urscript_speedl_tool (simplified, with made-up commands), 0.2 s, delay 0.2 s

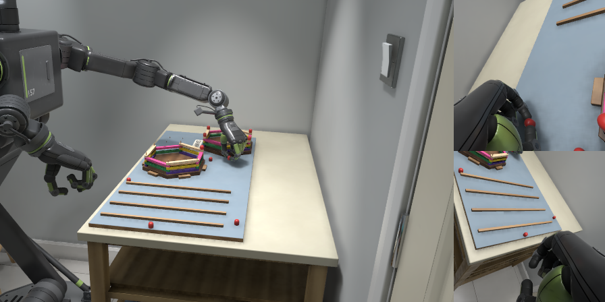R -315 417 833, 1 100 0, 83 -1 56, 8, tips 18 30 107, 18 64 108, 7 43 74, -10 40 66, -21 39 60. L 39 532 1393, -1 100 -1, -62 0 78, 1, tips 18 -34 106, 18 -57 108, 7 -44 65, -10 -40 59, -22 -41 53. Base. Camera 557, 2 34 94, 100 -5 0

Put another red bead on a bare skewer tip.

right: speedl(in_tool([0.003, 0.000, -0.001, 0.00, 0.00, 0.00]), a=5)
right: rq_move(232)
right: set_thumb([0.000, 0.000, 0.000])
right: set_index([0.000, 0.000, 0.000])
right: set_middle([0.000, 0.000, 0.000])
right: set_ring([0.000, 0.000, 0.000])
right: set_little([0.000, 0.000, 0.000])
left: speedl(in_tool([0.139, 0.163, -0.107, 0.00, -0.02, 0.29]), a=5)
left: rq_move(255)
left: set_thumb([0.000, 0.005, 0.005])
left: set_index([0.000, 0.000, 0.000])
left: set_middle([0.000, 0.000, 0.000])
left: set_ring([0.000, 0.002, 0.007])
left: set_little([0.000, 0.000, 0.000])
set_base([0.000, 0.000, 0.00])
